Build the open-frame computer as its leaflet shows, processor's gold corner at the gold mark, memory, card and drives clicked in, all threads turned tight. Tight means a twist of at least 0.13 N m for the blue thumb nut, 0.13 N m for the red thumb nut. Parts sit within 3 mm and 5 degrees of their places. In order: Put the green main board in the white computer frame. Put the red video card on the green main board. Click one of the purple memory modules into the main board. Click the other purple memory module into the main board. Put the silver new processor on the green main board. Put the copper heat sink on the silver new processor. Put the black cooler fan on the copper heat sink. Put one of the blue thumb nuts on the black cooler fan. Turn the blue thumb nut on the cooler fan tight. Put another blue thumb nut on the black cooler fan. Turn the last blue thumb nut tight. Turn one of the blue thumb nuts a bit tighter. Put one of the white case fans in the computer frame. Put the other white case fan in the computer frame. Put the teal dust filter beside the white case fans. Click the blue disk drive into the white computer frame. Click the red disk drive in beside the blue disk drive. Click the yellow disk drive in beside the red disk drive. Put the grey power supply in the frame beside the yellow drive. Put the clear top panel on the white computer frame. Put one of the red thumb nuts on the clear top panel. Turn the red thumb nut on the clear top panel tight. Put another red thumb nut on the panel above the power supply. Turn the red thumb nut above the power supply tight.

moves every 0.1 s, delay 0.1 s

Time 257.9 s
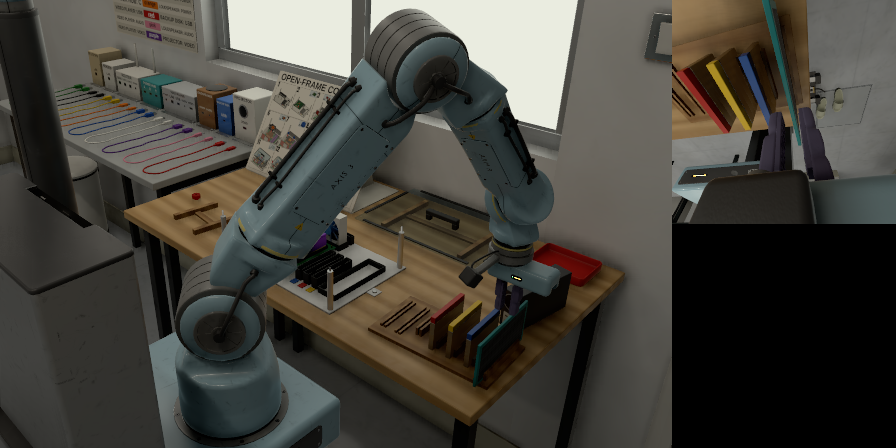C527 R572653473501600501576500435014e525542441

hold
R500501500
R500508500
R501516500
R502517500
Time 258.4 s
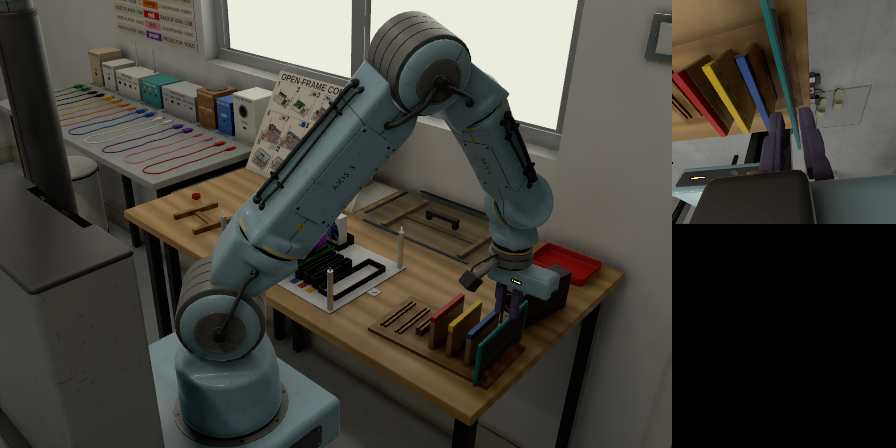C527 R572656473501600501576500435014e527544442

R502512499
R501506499
hold
hold
R500500500500501500486
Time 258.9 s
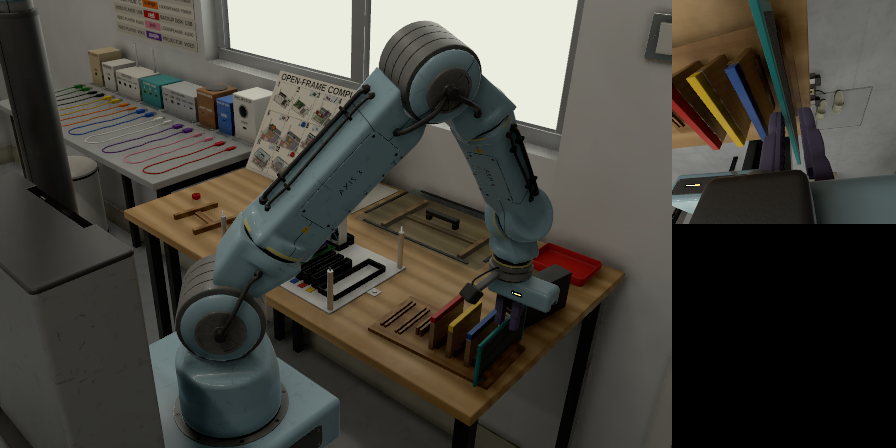C527 R572660472501600501576500435014e529546442

hold
hold
hold
hold
hold
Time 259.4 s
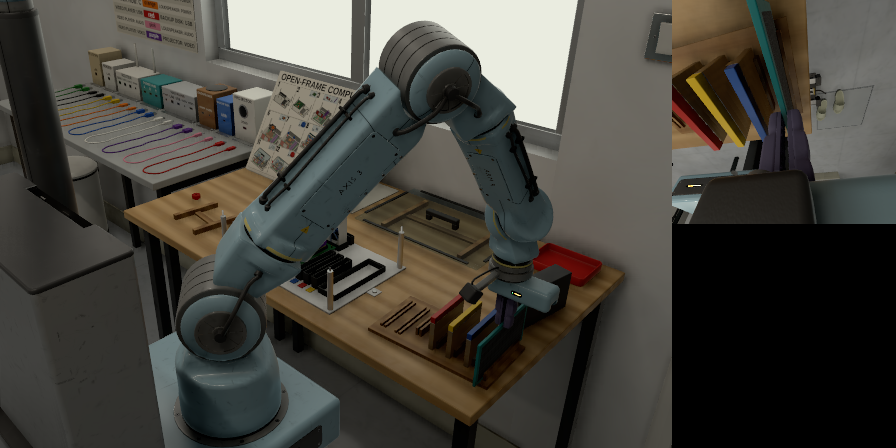C527 R572660472501600500576500435004e529546442

hold
hold
R500491500
R500480501
R498469502
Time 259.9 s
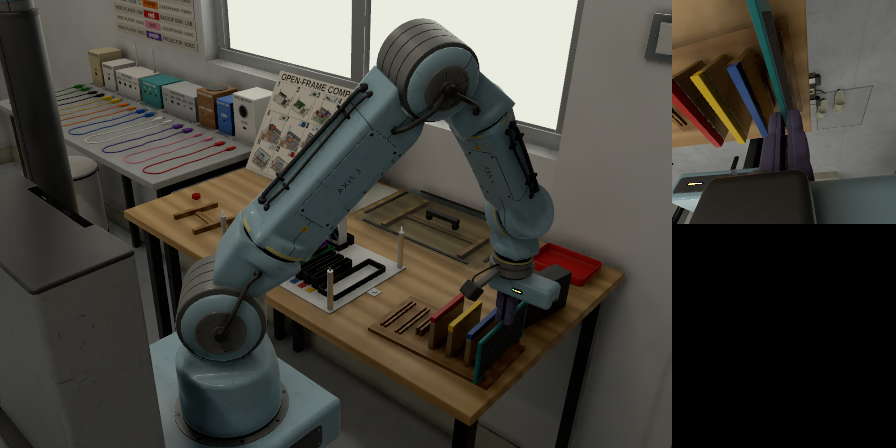C527 R572656473501600501576500435004e527544441

R496460505499501500500
R491453513499503500500
R485453525500506500500
R477465537500510500500
R471480546500513500500
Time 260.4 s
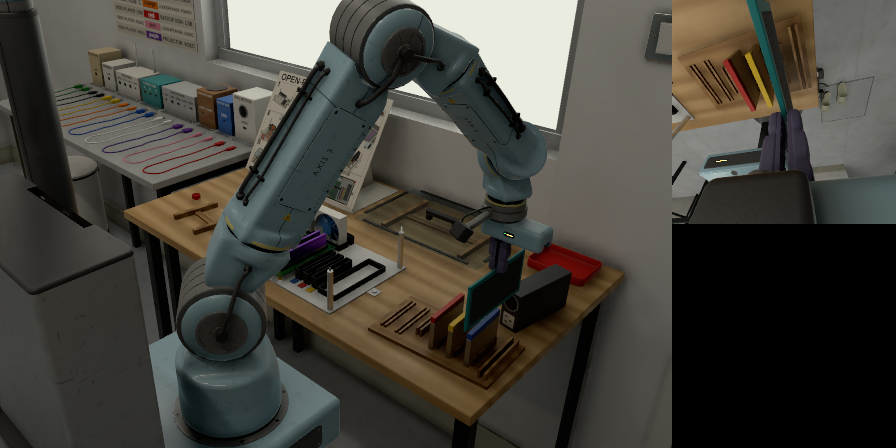C527 R566633483501600500569499428004e512534444

R468491551500516500500
R467498551500519500500
R467501552501521501500e494502525
R468502551501522501500e495504526
R468501552500523500500e493505529
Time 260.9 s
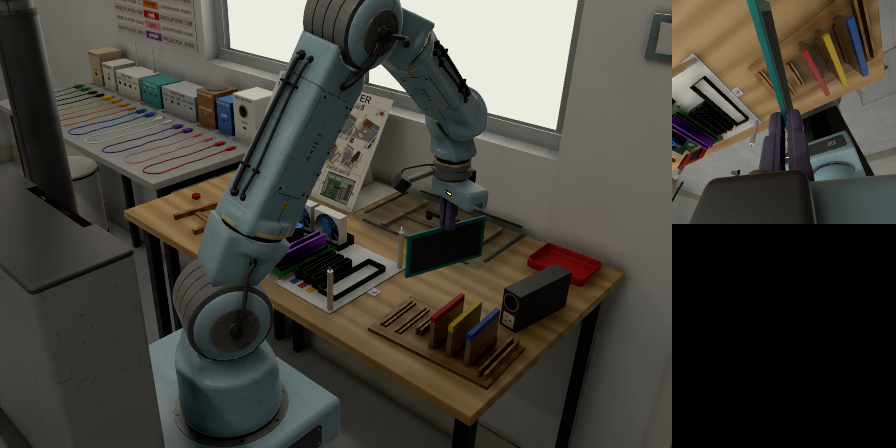C527 R548631511500600500539500408004e506534458

R467501552500524500500
R467501551501525500500
R467501551501525500500
R467501552500525500500
R468501552501525500500
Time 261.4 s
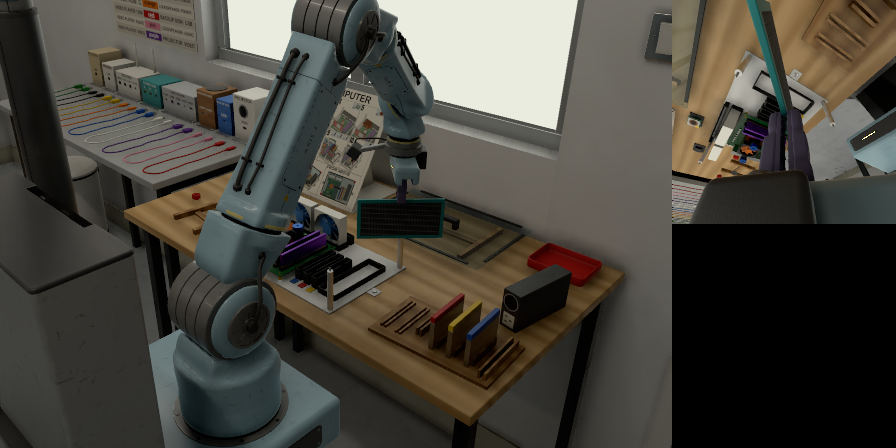C527 R530632539500600500494500400004e500539476

R468501552501525500500
R467501552501524500500
R467502553500523500500
R467501552500521499500
R467502552501519499500
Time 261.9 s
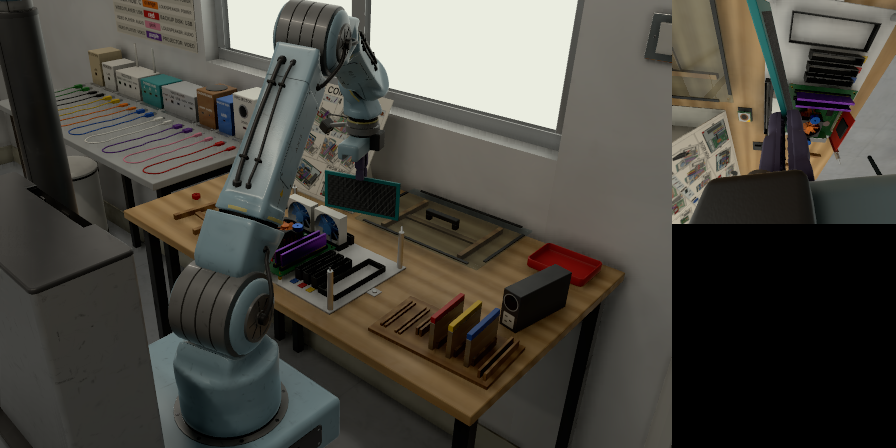C527 R512633568501600500451501413004e490549496

R467503551501518500500e484529535
R470510549501515500500e486534535
R473518544501511500500
R481528529501507500500
R493535513
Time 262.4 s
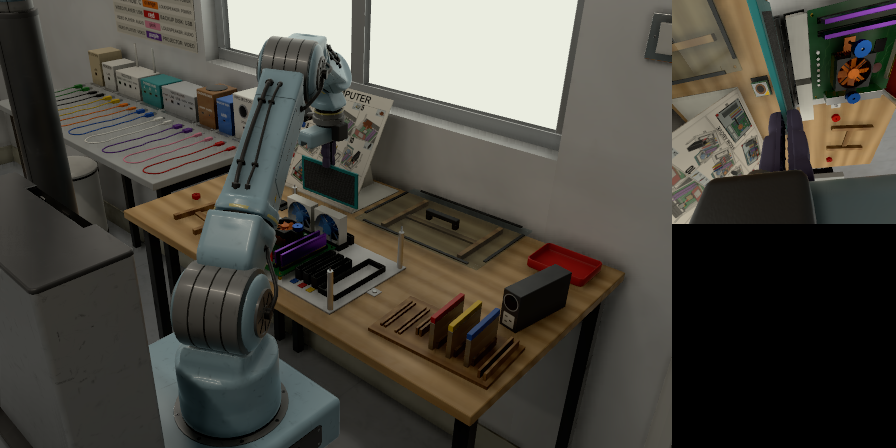C527 R496640592501600501431502427004e482566514

R500534503
R501529500500500500500
R500519499
R500510499
R500503500
